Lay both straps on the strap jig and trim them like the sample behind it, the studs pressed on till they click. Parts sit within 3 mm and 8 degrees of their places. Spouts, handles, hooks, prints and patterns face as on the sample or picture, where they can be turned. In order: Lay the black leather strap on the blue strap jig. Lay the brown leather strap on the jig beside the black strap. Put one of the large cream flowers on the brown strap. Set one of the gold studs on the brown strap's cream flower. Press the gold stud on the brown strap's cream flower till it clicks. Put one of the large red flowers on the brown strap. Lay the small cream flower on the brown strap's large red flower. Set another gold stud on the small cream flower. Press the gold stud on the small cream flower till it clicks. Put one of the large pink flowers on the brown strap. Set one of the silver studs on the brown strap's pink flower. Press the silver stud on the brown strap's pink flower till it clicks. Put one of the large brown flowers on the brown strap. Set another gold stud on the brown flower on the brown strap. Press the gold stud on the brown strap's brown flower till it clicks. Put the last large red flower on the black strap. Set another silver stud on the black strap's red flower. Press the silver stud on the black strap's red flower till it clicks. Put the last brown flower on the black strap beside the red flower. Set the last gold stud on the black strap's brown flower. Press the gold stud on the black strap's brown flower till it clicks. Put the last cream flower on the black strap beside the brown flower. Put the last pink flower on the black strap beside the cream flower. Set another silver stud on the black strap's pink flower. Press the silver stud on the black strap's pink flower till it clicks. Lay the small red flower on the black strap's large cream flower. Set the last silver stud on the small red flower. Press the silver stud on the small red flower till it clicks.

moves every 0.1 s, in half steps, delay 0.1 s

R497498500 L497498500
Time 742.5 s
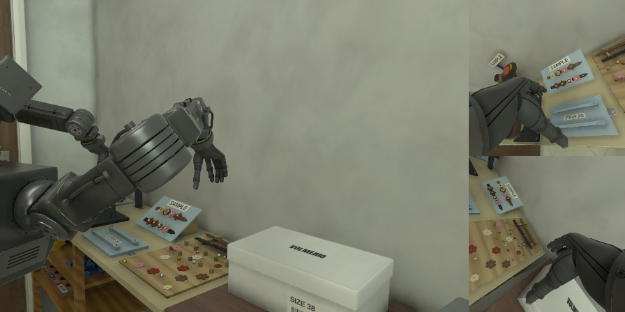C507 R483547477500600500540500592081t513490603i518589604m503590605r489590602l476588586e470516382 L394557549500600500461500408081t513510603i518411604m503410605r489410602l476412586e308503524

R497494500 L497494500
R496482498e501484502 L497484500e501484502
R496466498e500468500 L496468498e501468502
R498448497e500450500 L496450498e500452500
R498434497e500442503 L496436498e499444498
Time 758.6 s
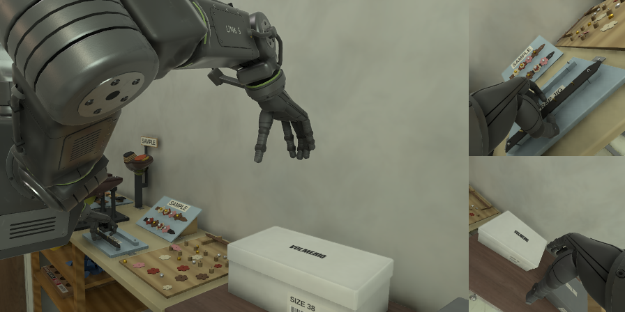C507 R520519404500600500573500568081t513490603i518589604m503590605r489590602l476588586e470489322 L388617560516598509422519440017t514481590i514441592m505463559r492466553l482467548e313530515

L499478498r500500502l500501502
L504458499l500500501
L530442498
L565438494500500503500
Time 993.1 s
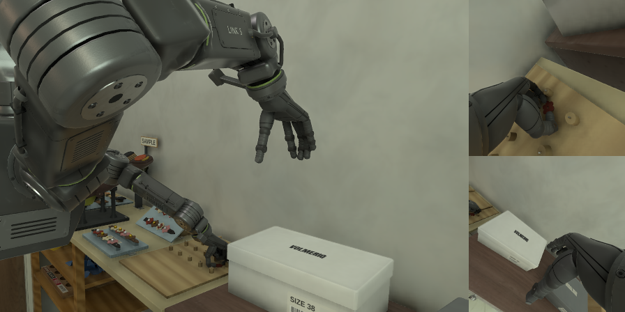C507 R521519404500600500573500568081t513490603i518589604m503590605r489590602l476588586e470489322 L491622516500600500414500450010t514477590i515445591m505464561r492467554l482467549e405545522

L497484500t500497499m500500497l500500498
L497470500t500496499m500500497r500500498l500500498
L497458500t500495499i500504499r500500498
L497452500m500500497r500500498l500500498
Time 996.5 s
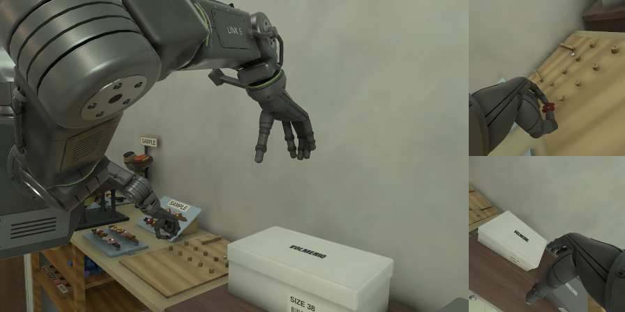C507 R520519404500600500573500568081t513490603i518589604m503590605r489590602l476588586e470489322 L445607535501600500423500436008t515475591i515448592m506463557r492465550l482466546e359532535

L359500554498484501500
L360500553498484501500
L361500554500484500500
L361500554500486500500
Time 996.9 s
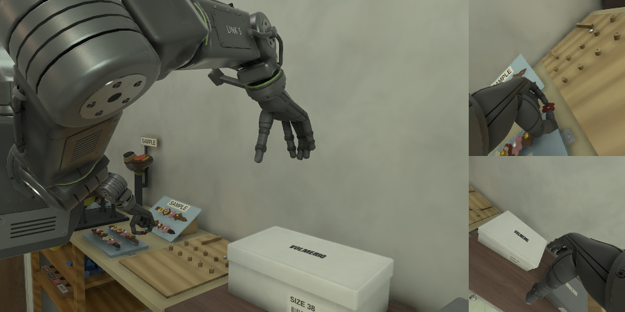C507 R520519404500600500573500568081t513490603i518589604m503590605r489590602l476588586e471489322 L423607543500600500429500430008t515475591i515448592m506463557r492465550l482466546e338530530

L363504553500486500500
L365510552501486502500
L381516545501486502500
L409518534
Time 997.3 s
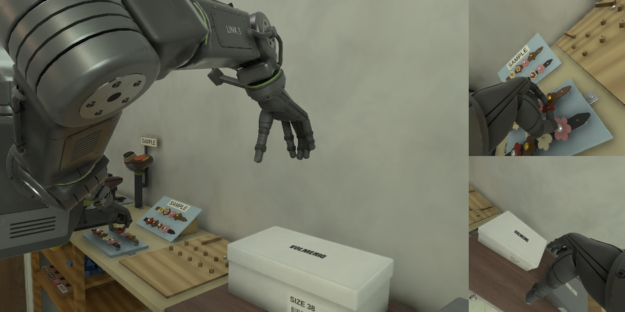C507 R520519404500600500573500568081t513490603i518589604m503590605r489590602l476588586e471489322 L401608552501600500435500424008t515475591i515448592m506463557r492465550l482466546e320528521

L442516522500492500500
L468510511
hold
hold
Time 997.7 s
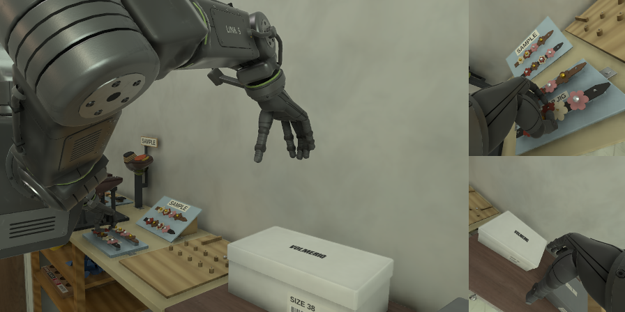C507 R520519404500600500573500568081t513490603i518589604m503590605r489590602l476588586e471489322 L389610557500600500439500421008t515475591i515448592m506463557r492465550l482466546e314527516

L499500498
hold
hold
L502506496496494495500
L504514492493486490500
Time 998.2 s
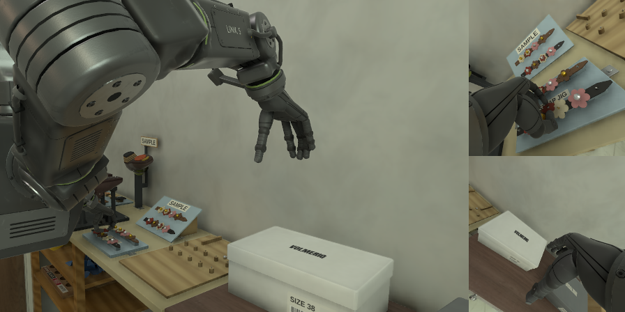C507 R520519404500600500573500568081t513490603i518589604m503590605r489590602l476588586e471489322 L388611557500600500439500421008t515475591i515448592m506463557r492465550l482466546e314527516

L506520488491480487500
L506520488491480487500
L505516494
L502512499496492495500
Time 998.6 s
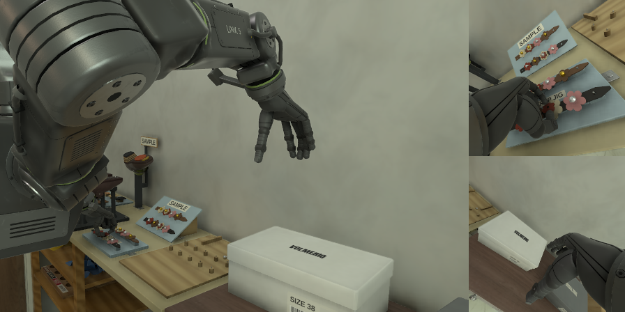C507 R520519404500600500573500568081t513490603i518589604m503590605r489590602l476588586e471489322 L390614556507600495447500415008t515475591i515448592m506463557r492465550l482466546e315528517

L500510503
L500508503
L498508501
L500506500
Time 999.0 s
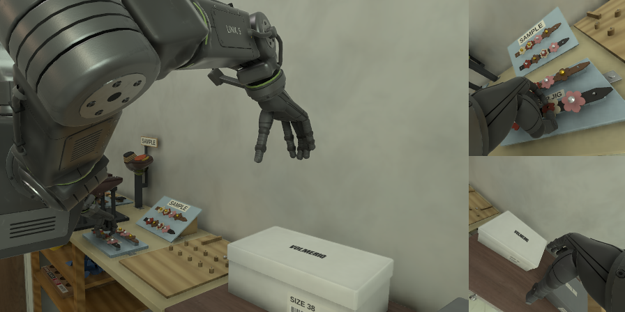C507 R520519404500600500573500568081t513490603i518589604m503590605r489590602l476588586e471489322 L390616556509599494449500414008t515475591i515448592m506463557r492465550l482466546e316528518

L499504498
Li500502499
Li500503498m500500499l500500499
Lt500497499r499500499
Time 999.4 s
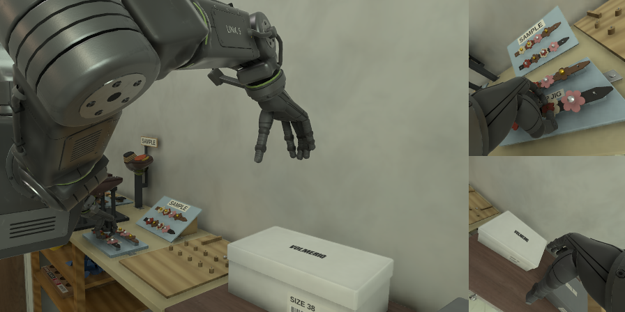C507 R520519404500600500573500568081t513490603i518589604m503590605r489590602l476588586e471489322 L390616556509599495449500414007t515475591i515448591m506463557r492465550l482466546e317528518

Lt500496499m500500498r499499498
Lm500500498l500499499
Lt500498499i500502499m500500499r500500499
Lt500501500i500501500m500500501r501500501l500500501
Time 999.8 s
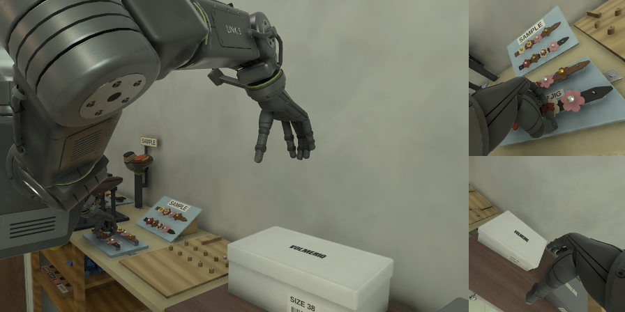C507 R520519404500600500573500568081t513490603i518589604m503590605r489590602l476588586e471489322 L390616556509599494449500414007t515475591i515448590m506463555r491464549l482465544e317528518

Li500499500l500501501
Lt500502500i500498500r500500501
Lt500503500i500497500
Lt500503500i500497500
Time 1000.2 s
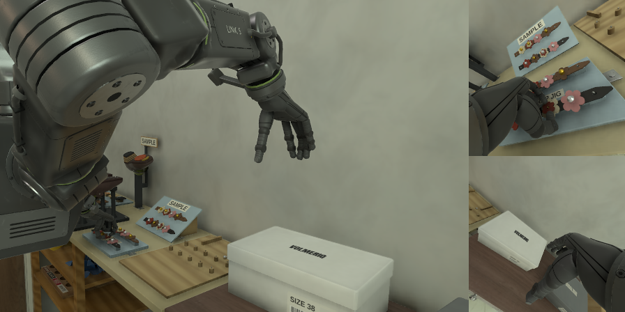C507 R520519404500600500573500568081t513490603i518589604m503590605r489590602l476588586e471489322 L390616556509599494449500414010t515477591i515446591m506463556r492465550l481466545e317528518

Lt499504500i499496500
Li499497500
Lt500501500
Lm500500503r500501502l500500501
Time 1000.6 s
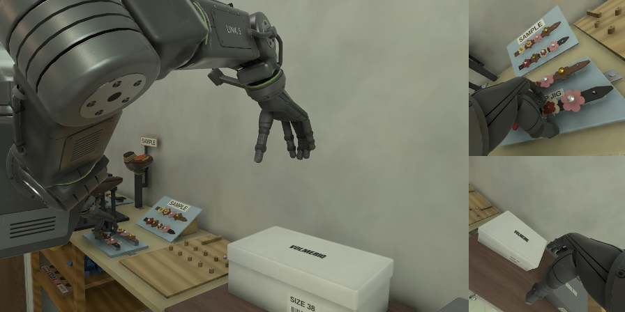C507 R520519404500600500573500568081t513490603i518589604m503590605r489590602l476588586e471489322 L390616556508599494449500414016t514481591i514442591m506463556r492465550l481466545e317528518

L499488498i500499501m500501504r500501504l501501502
L499470498m500500504l501501503
L518452494m500500503r500501503l501501503
L549444486m500500502r500500502
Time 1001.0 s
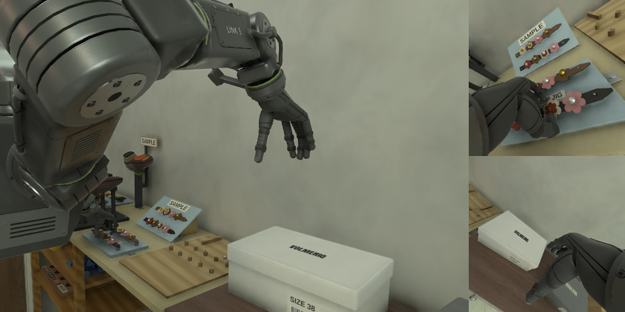C507 R520519404500600500573500568081t513490603i518589604m503590605r489590602l476588586e471489322 L390614556508599495449500414016t514481590i514441591m506463560r492466553l482467548e316528518

L588452478501498502500m500500502
L618470471502496503500r500500501l500500501
L636486465502496503500e612508572
L644494464502496503500
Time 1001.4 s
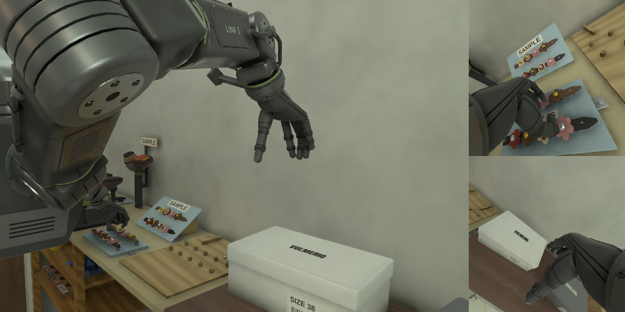C507 R520519404500600500573500568081t513490603i518589604m503590605r489590602l476588586e471489322 L404607553507600495450499413016t514481590i514441591m506463562r492466555l482467549e321528521

L646496463502496503500
L646496463502496503500
L645498461502494503500
L647498460e659508528
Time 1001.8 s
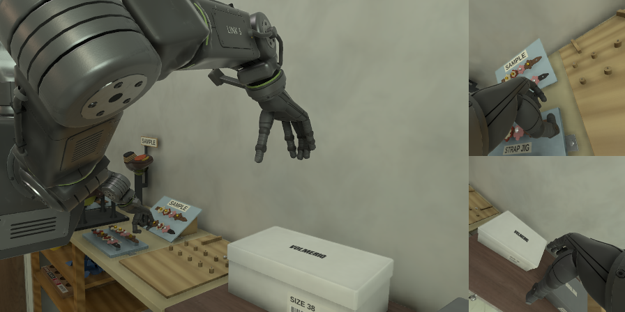C507 R520519404500600500573500568081t513490603i518589604m503590605r489590602l476588586e471489322 L428607547505600496453499412016t514481590i514441591m506463562r492466555l482467550e342530532

L645498461504496502500
L646498463504496502500
L646498463502496503500
L645498461502496503500e653514475
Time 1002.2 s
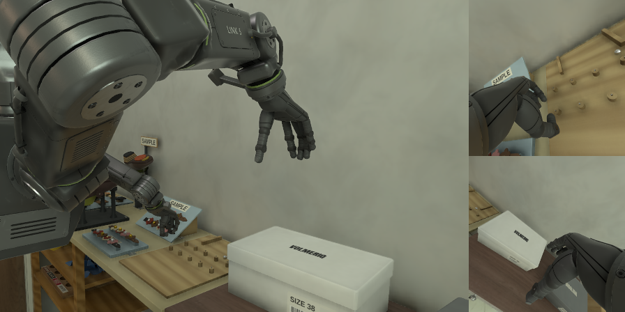C507 R520519404500600500573500568081t513490603i518589604m503590605r489590602l476588586e470489322 L451607542504600498455500411016t514481590i514441591m506463562r492466555l482467550e368531535

L645498461502496503500e650516462
L645500461504496502500e647514450
L642510463503494500500
L636522465503494500500
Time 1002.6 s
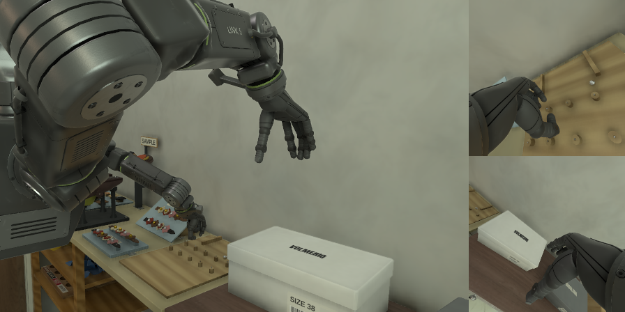C507 R521519404500600500573500568081t513490603i518589604m503590605r489590602l476588586e470489322 L475607536501600499457499410016t514481590i514441592m506463562r492466555l482467550e392534530

L615532471501496502500
L585538477501498502500
L552534487
hold
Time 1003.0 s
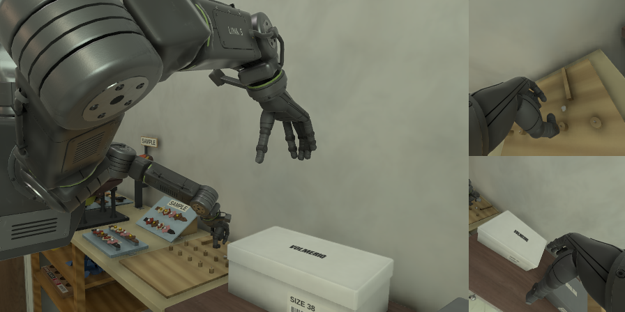C507 R521519404500600500573500568081t513490603i518589604m503590605r489590602l476588586e470489322 L494612531499600499459499409016t514481590i514441592m506463562r492466555l482467550e412539519

hold
hold
L498500501
hold
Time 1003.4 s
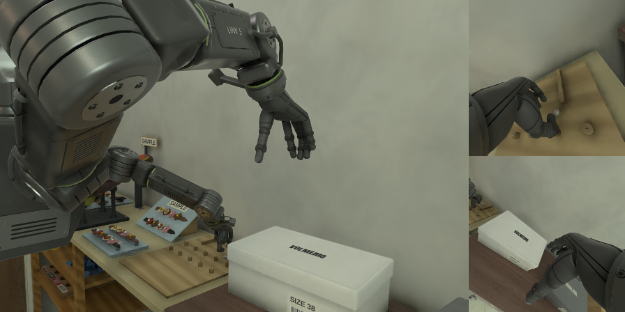C507 R520519404500600500573500568081t513490603i518589604m503590605r489590602l476588586e470489322 L496614531500600500459499409016t514481590i514441592m506463562r492466555l482467550e415542515

hold
L497516500t500497500i500502500
L497532500502498499500t500497499i500502499
L497542500t500492498i501507498m500500498r500500498l500500499
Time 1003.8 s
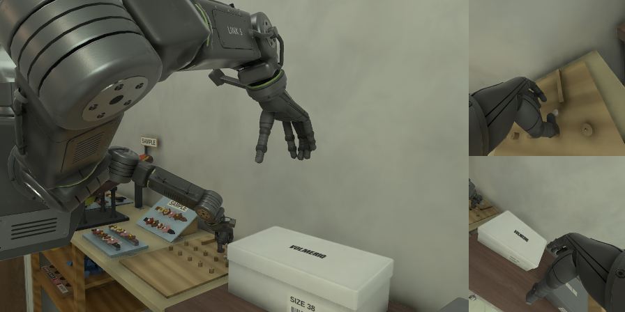C507 R521519404500600500573500568081t513490603i518589604m503590605r489590602l476588586e470489322 L496615531500600500459500409014t514480591i514442591m506463562r492466555l482467550e415542515

L497538500t500499500i500501500m499500500r500500501l500500501
L497524500t500495499i501505499m500500499r500500499l500500499
Lt500502501i500498501m500500501r500500501l500500501
Lm500500501
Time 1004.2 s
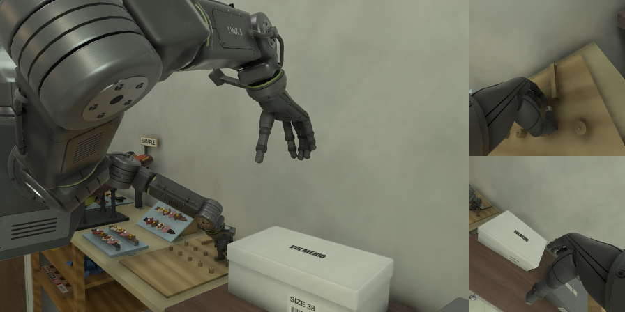C507 R521519404500600500573500568081t513490603i518589604m503590605r489590602l476588586e470489322 L496621531500600500460500408008t514475590i515446591m505463561r492466555l482467550e416546513

Li499497501
hold
hold
Lt500495500i500505500
hold
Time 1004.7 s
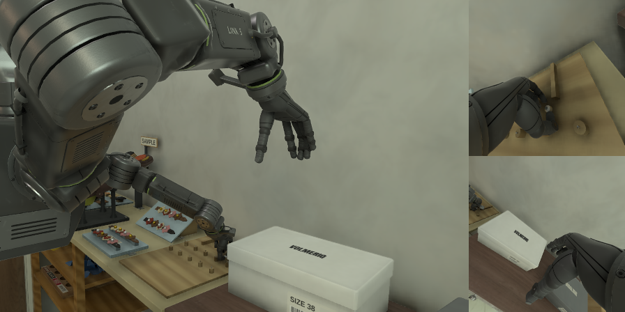C507 R521519404500600500573500568081t513490603i518589604m503590605r489590602l476588586e470489322 L496622531500600500460500408011t514477590i514444591m505463562r492466555l482467550e416547512

Lt500496500
Lt500498500i500505500
Li500505500
Lt500499500i501505500
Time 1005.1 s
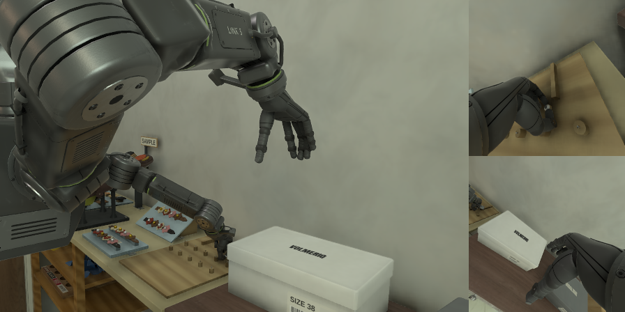C507 R521519404500600500573500568081t513490603i518589604m503590605r489590602l476588586e470489322 L496621531500600500460500408003t514472590i515449592m505463562r492466555l482467550e416547512

Lt500502500i500501500
Lt501499499i501502498m500500499r500500499l501500499
Lt501496498i501504497m500500497r500500497l501500498
Lt501494497i501505497
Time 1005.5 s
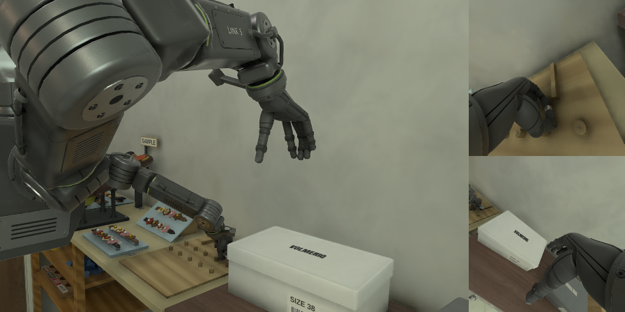C507 R521519404500600500573500568081t513490603i518589604m503590605r489590602l476588586e470489322 L496621531500600500460500408004t514473590i515451592m505463562r492466555l482467550e416547512

L497490500m500500497l501500498e503488500
L497472500t501494498i501506498m500500497r500500498l501500498
L488446501t500494498r500500498
L472420506m500500497r500500498l500500498
